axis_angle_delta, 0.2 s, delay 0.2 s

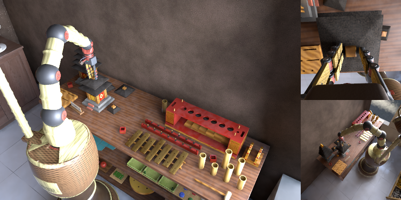R 619 147 268, 0 0 -100, -21 -98 0, 40. Base. Camera -657 -854 1422, 68 29 -67, 37 -93 -2

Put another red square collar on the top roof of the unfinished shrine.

position: -0.1 0.0 0.2; rotation: 0.35 -0.94 0.01 0.2
base: 0.0 0.0 0.0
